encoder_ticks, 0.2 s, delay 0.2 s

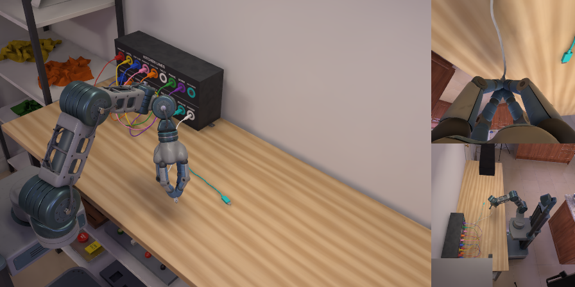R joints 102 -109 29 93 60 64 31, 352 -286 100, -26 -41 -88, 27 -90 34, 2, tips 0 -14 158, 12 0 160, 0 8 158, -11 0 158. Torso joints 570. Base. Camera -324 -940 1026, 63 48 -62, 64 -77 5
3213,803,2381,3109,2732,2781,2396,2,0,-14,158,12,0,160,0,8,158,-11,0,158,570,0,0,2048

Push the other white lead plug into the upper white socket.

3114,751,2330,3122,2790,2776,2283,0,0,-4,153,-6,0,150,0,-7,150,3,0,150,570,0,0,2048
